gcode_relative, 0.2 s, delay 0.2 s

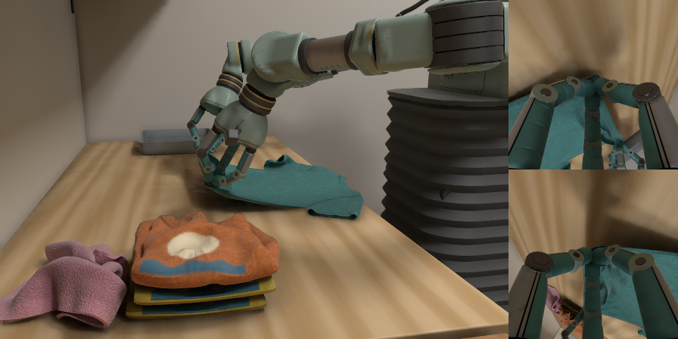R 665 -130 69, 43 25 -87, -87 38 -32, 0, tips 0 -9 143, 6 3 142, -8 4 143. L 663 131 68, 43 -25 -87, 90 22 38, 0, tips 0 9 144, 5 -3 141, -6 -4 143. Base. Camera 742 957 289, -18 -95 -24, -98 18 0

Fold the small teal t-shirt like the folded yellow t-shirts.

T1 G91 G1 X-0.3 Y0.1 Z0.3 A0.0 B0.0 C0.0 S14.9
T2 G91 G1 X-0.3 Y0.1 Z0.3 A0.0 B0.0 C0.0 S15.9
M100 (base) 27.9 -0.5 0.0
